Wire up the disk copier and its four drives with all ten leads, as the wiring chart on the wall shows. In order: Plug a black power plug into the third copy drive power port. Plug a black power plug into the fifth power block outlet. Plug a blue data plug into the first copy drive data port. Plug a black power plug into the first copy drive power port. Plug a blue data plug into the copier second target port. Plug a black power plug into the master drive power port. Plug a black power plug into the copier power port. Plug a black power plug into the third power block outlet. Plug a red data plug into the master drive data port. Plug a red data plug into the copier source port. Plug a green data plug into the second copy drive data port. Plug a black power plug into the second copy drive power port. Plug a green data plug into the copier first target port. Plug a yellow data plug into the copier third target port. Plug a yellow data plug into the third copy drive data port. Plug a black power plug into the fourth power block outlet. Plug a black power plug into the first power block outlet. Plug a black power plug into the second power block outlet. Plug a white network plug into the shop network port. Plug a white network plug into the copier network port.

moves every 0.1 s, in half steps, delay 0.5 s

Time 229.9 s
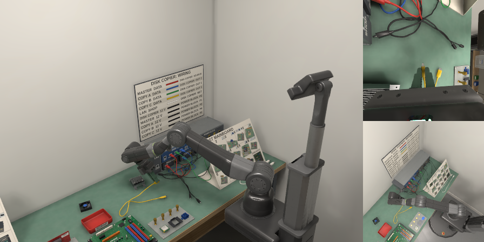C526 R458787632553582480560447441008e493691599

hold
hold
hold
hold
R491480504502500501506
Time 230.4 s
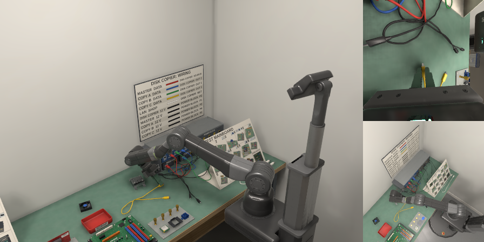C526 R462792634556579475558441443018e492696603

R480466508504500505500
R484472505512498511500
R496484500521498515500
R502488496525498517500
R503490495527498518500
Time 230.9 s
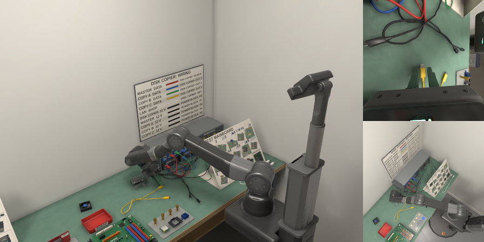C526 R462792634556579475557441443025e492696602

R501492494527498518500
R502492496527500518500
R502492496527500518500
R503490495528500516500
R503488495528500516500
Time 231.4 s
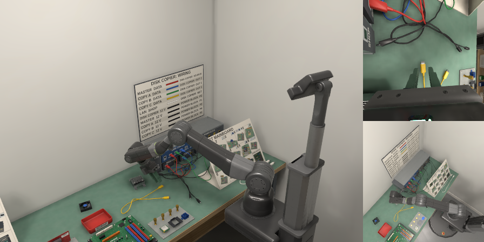C526 R458787635545589492565461434026e496682596

R502490496525500517500
R501492498517500511500
R503496499509500505500
hold
hold
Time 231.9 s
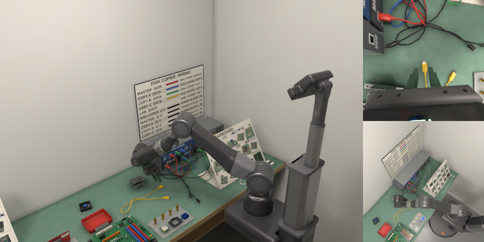C526 R458785633532594513568487428026e501669588

hold
hold
hold
R503496499
hold
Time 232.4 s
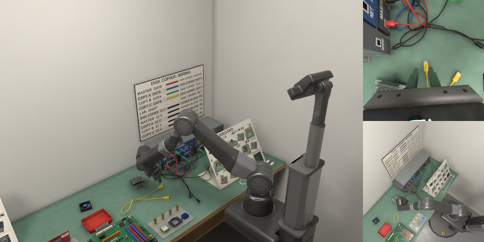C526 R458784633525594524569500428026e502666586

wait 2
R510520498502500501500
R515542497
R513550497502500501500
R507542499
R505526498
R504510500
hold
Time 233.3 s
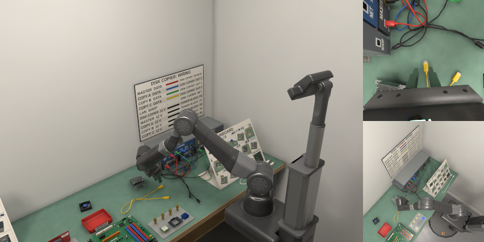C526 R460788633525594524569500428026e501668586

hold
R503498499500500500474
hold
hold
hold
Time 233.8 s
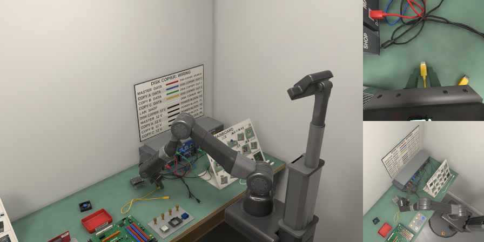C526 R460795633525594525569501428026e499671586

hold
hold
hold
hold
R504464505500496500500
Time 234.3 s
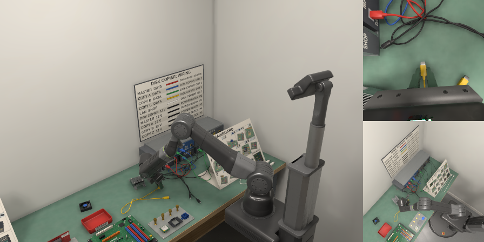C526 R460795632525594525569501428015e499671586

R509428509500494500500
R517408520499488502500
R523406530499482502500
R535418545500470500500
R544438559498458499500
R549464566498452499500
R550482569500450500500
R550488569500448500500
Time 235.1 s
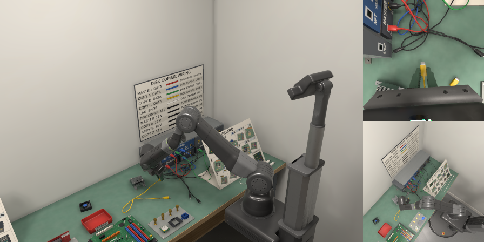C526 R463777637522594527575501434015e508659586

R551488567500448500500
R552488565500450500500
R552490565500450500500
R553492568500448500500
R556494570500448500500
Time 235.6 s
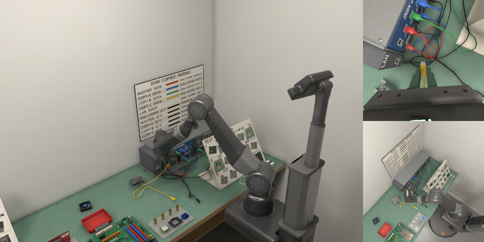C526 R476768654509594532596500474015e522649593

R560498571502448501500
R564500573502450501500
R567504575502450501500
R563510575503452499500
R538520571504464500500
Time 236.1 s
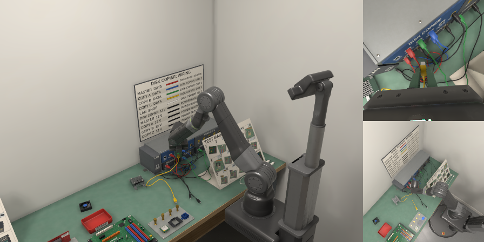C526 R490766673492594532597500522015e534645603

R511526562504478500500
R498522539503488499500
R497512514
R499504502
hold
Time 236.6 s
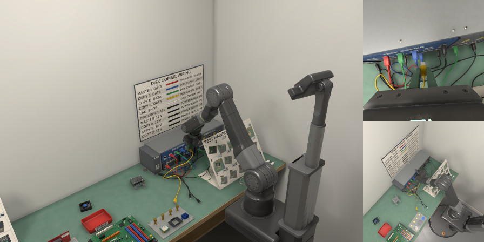C526 R506769695478593528578500562015e544647617

hold
hold
hold
R499498497
R497498496
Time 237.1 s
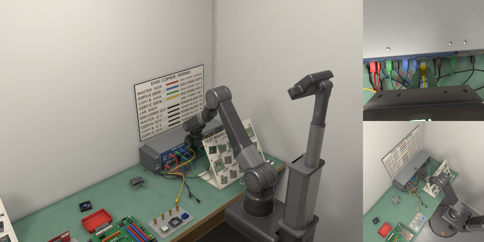C526 R505772699477593527576500565015e543651622

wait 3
R498498504
R494498508
R491500509
R491500509
R490498511
R487498516
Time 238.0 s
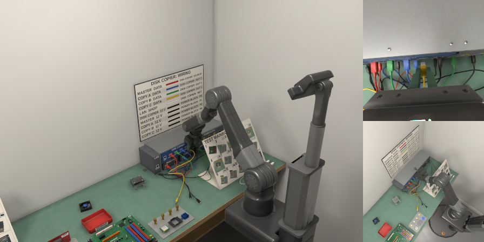C526 R505772699477593528576500565015e542652622

R485500517
R485500517501500503500
R489500512
R486500513
hold
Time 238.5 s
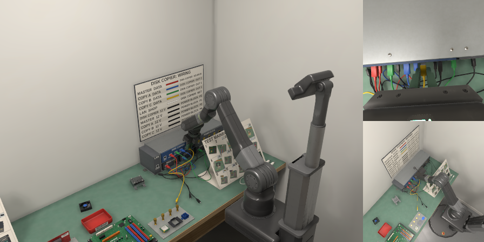C526 R503772701477594527576500565015e541654623

hold
R495500504
R503500495
R504500493
hold
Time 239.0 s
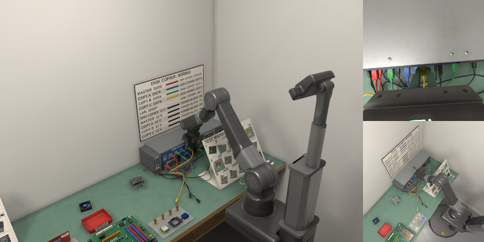C526 R502772703478594525576500565015e541655624

R503500495
hold
R503500495498500499510
R502500496
R501500498
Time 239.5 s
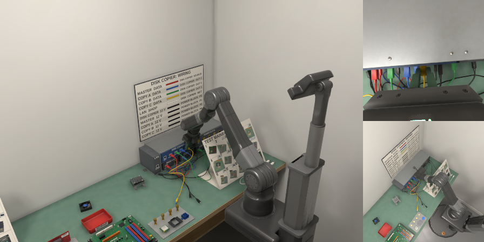C526 R502772702476593528576500565015e541654623

hold
hold
hold
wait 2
R507468481499500497500
R513442462496500495500
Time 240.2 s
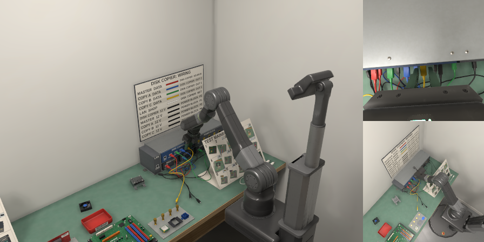C526 R502772702477594527576500565025e541654623

R494448436494498495500
R468476418492496494500
R441492413494494495500
R427494420497494496500
R424496420497492496500
R427498420496488498500
R434500414498480499500
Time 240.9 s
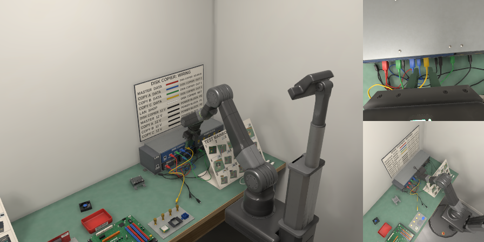C526 R502763692480595523575500566025e542646614

R445502411498468499500
R467504416498458499500
R488504427498452499500
R504506435496448498500
R510508442496448498500
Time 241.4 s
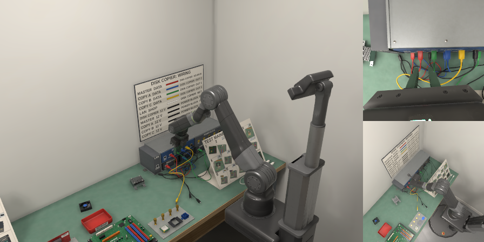C526 R482763670481596519569500572025e534645602

R511508443498448499500
R511506443501448498500
R514508442499448497500
R513508444499448497500
R513508444501448498500
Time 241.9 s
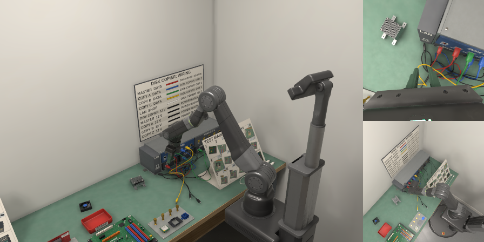C526 R476764650477597508533500594025e533642596

R513506444501448498500
R513506444499448497500
R513508444499448497500
R516508443501448498500
R516508443501448498500
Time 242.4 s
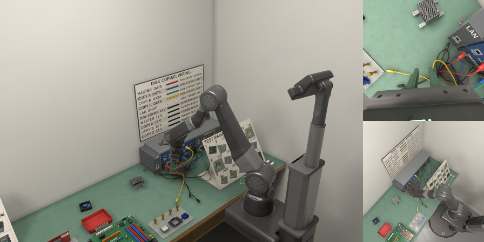C526 R478767634478598497484500599025e534640591

R515510445501448498500
R513514448501450498500
R513524453501450498500
R512536455500452500500
R509546460502456501500
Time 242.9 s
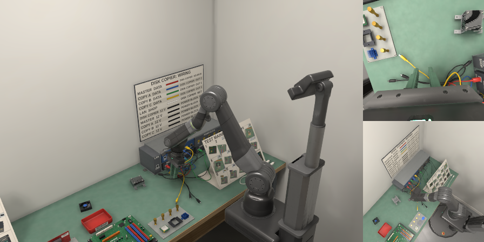C526 R481769619484598488438500579025e533639586

R508546468503460499500
R507532479501474498500
R505514491500488500500
hold
R503500499
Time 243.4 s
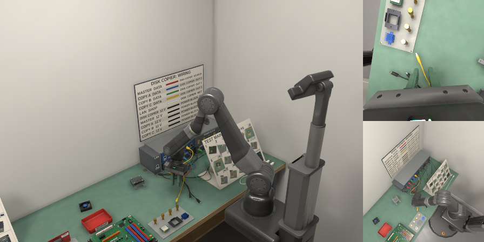C526 R484777605492598483409500542025e527641583

hold
hold
hold
hold
hold
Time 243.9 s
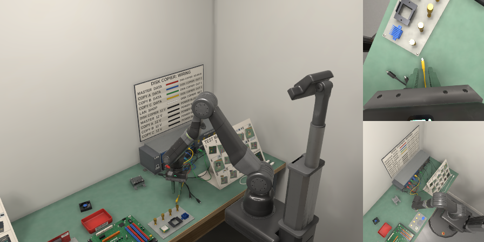C526 R485783601496598483403500526025e523644582

hold
R504498500
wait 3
R482514495500496500500
R464532491500492500500
R471540490
R488536496
R498522499501500503500
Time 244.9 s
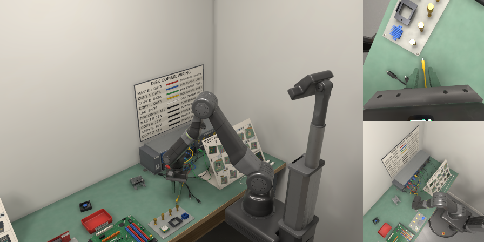C526 R485783601496598483403500526025e524644582

R501508498
hold
R503502499
R505502498
R508500497
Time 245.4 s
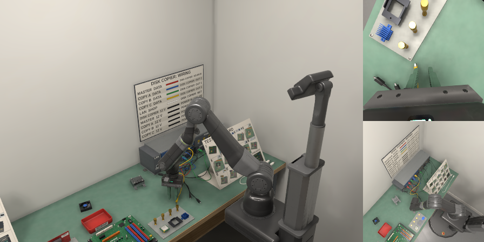C526 R479791600496598483403500522025e515651583

R515500497
R519502494
R521504495
R521506495
R520510497498500499503
R518512496498500499503
R518516496499500497503
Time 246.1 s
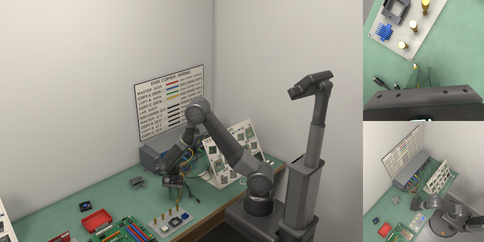C526 R480791600496599483403499522024e516650583

R515518497
R509520496500500500500
hold
R494512499
hold
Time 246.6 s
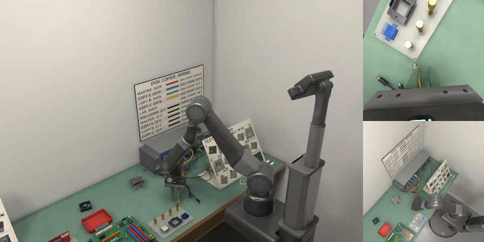C526 R483791599495598483402499522024e517649583

hold
hold
hold
hold
hold
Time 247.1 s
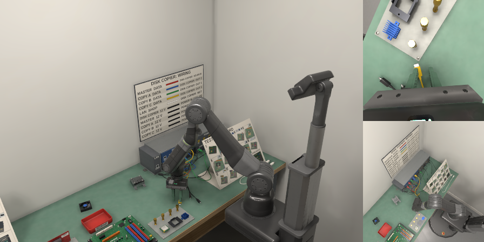C526 R485793599497599483402501522027e516650583

hold
hold
R500498500
R500492500499500502500
R502478501495498502500
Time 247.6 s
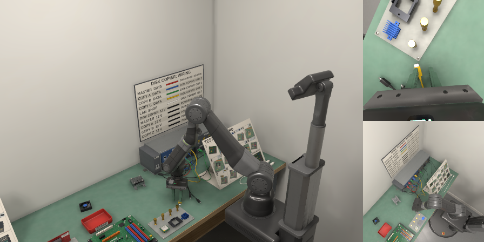C526 R485793599497599483402501522027e516650583

R504466505489494503500
R509466509484490505500
R511474510478488504500
R512478511474486502500
R510480512476488503500
R508486506483492502500
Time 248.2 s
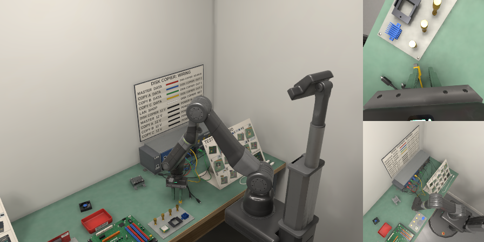C526 R485788599496597478402500519026e519648584

R506492501491496500500
R504496500496498500500
hold
hold
hold
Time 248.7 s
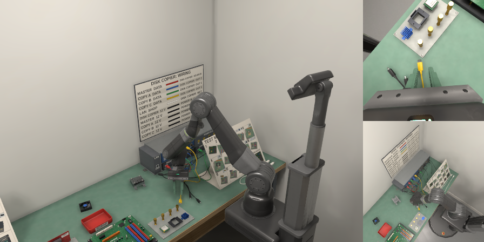C526 R487784602496591459400500509026e522648593

R507518490501496512497
R512536481502494521500
R512542486502494519500
R509540491500496513500
R506528496
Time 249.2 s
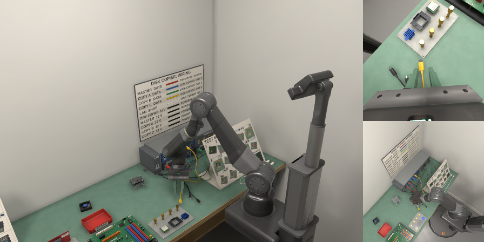C526 R488783602496591458400500509026e522649594

R504512497501500503500
hold
hold
R502498501500500500497
hold
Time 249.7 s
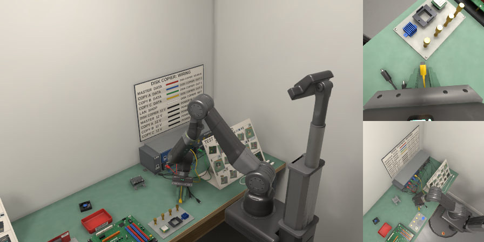C526 R490793599486590458401486504023e519653597

hold
R501498498500500500497
hold
R503498499500500500497
hold
hold
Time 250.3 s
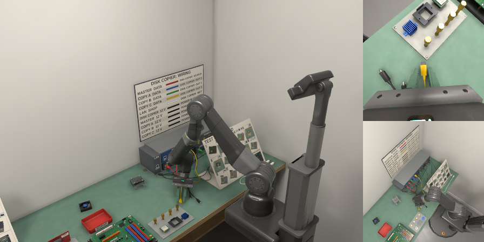C526 R490794599485590458401486504020e519653597

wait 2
R500502500499500493500
R498504499499500484500
R496506500500500482500
R496508500501500485500
R498506499501500489500
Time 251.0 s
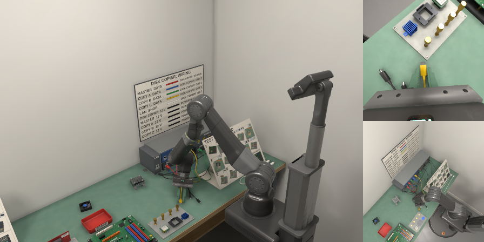C526 R490794599486590458401487504017e519653597

R501502498500500496497
hold
hold
hold
hold
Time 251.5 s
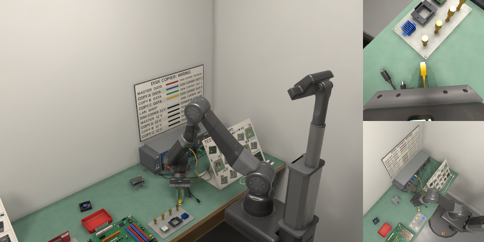C526 R489795599498591458400500504016e515656596

R501502498
hold
hold
R501500498500500500492
R501498498500500500492
R501498498501500503492
hold
R503498499500500500500
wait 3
R502464505502502501500
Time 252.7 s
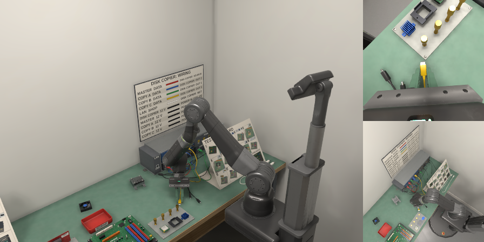C526 R489795599498591458400500505015e515655595

R502428514502506501500
R504408527504512500500
R506406541505518498500
R505416561505528498500
R504434579505538498500
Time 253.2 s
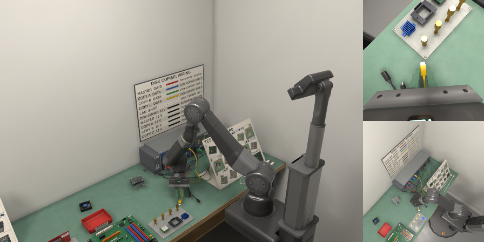C526 R488789600497591459400500506015e517653595

R504458592504546500500
R505478599503550499500
R503486603501552498500
R506488602503552499500
R508488603503550499500
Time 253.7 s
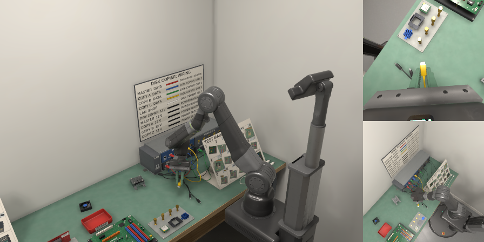C526 R489769613490593464404500527015e534640593

R509488601503550499500
R516492600503552499500
R525492596503552499500
R536494593501552498500
R543496592501552498500
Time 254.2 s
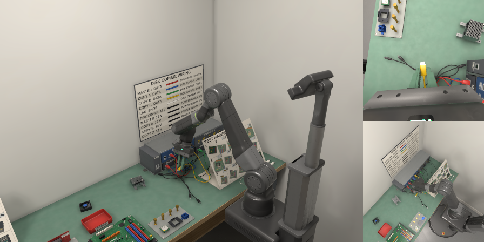C526 R491764644474594475431500573015e541641603

R551498589502552501500
R557498586502552501500
R560498585502552501500
R560500585501552498500
R563500587501552498500
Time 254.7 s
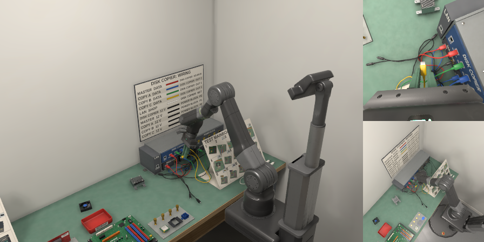C526 R499763668468594489470501595015e546644613

R565500588502550501500
R568500587502546501500
R569500585500544500500
R571500581500540500500
R573500580502536501500
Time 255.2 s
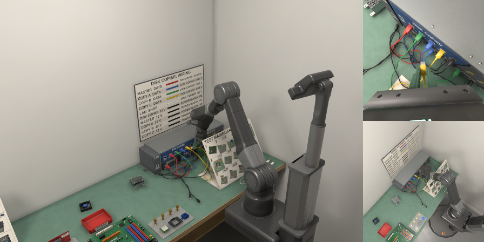C526 R515763693466594506519500598015e554646621

R575500581503532499500
R575500581503530499500
R572506578502530501500
R568516573504528502500
R543548556508518506500
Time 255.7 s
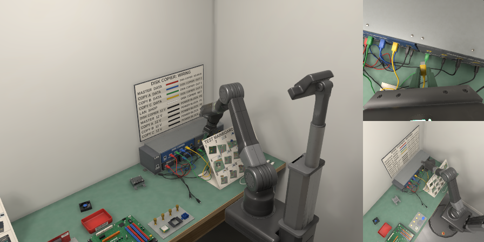C526 R537764718471594520559501581015e561652631

R517582533510510507500
R503594515508504502500
R497584505505500498500
R496552500
R496522500
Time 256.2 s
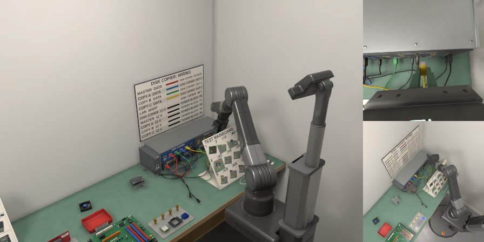C526 R553769736474592528575501566015e568662643

R498506499
hold
hold
hold
hold
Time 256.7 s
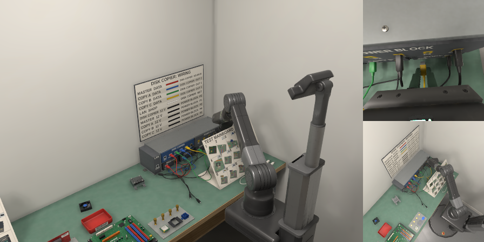C526 R553788739474591532576498565015e567672650

R499498497
R498498495
R496498494
R497496496
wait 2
R499498502
R495498504503502499500
